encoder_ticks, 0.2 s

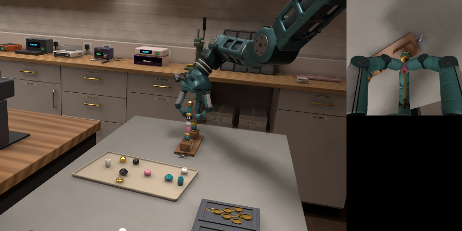R joints 63 42 49 39 -86 97, 376 -438 953, -1 0 -100, -95 -33 1, 10, tips 0 -13 136, 11 7 135, -12 7 136. Torso joints 811. Camera 377 664 1265, 6 -96 -27, -99 -8 6
2770,2523,2610,2496,1066,3148,10,0,-13,136,11,7,135,-12,7,136,811

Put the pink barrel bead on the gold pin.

2770,2524,2587,2498,1086,3132,0,0,-11,135,9,5,135,-10,5,135,811
